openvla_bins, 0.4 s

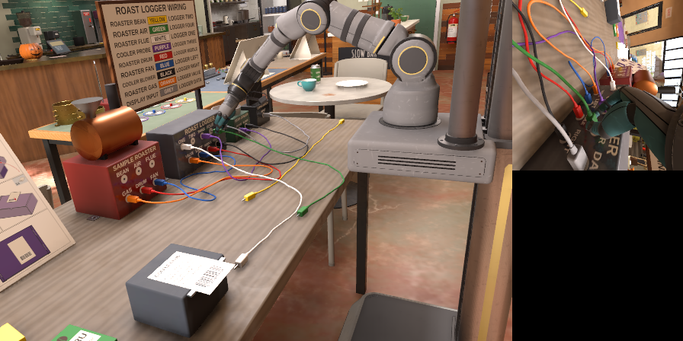R -118 -130 1288, -40 75 53, -40 38 -84, 3, tips 13 29 104, 13 51 105, 5 38 54. Base. Camera 448, -8 -92 -37

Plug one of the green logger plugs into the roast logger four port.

124 128 131 128 128 128 0 130 141 121 131 116 120 128 128 128 128 128 128
